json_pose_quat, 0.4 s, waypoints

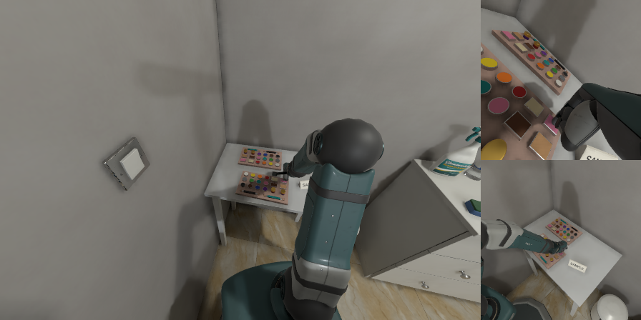R 537 -159 32, 3 -1 -100, 94 -35 3, 0, tips 21 44 80, 18 42 122, 7 43 75. Base. Camera 18 161 688, 73 -11 -68, -15 -99 0
{"arm": {"position": [0.537, -0.159, 0.032], "rotation": [0.011, 0.821, 0.571, 0.009], "gripper": 0.000, "thumb": [0.021, 0.044, 0.080], "index": [0.018, 0.042, 0.122], "middle": [0.007, 0.043, 0.075]}, "base": [0.000, 0.000, 0.000]}

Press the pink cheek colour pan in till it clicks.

{"arm": {"position": [0.531, -0.158, 0.033], "rotation": [0.001, 0.819, 0.573, 0.000], "thumb": [0.021, 0.044, 0.081], "index": [0.017, 0.048, 0.125]}}
